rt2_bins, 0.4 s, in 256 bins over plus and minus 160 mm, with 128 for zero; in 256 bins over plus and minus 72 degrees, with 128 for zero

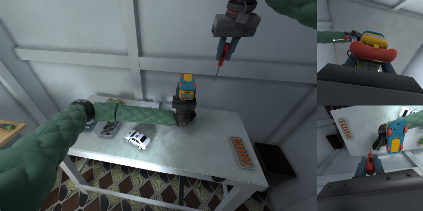R 635 -136 537, 19 -2 -98, -6 100 -3, 22. L 651 -28 398, -1 0 100, -1 100 0, 57. Base. Head 9 39. Camera 149 12 690, 76 13 -64, 16 -99 0

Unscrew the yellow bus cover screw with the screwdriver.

0 124 186 156 134 142 54 255 128 128 128 128 128 128 145 128 128 128 128 128
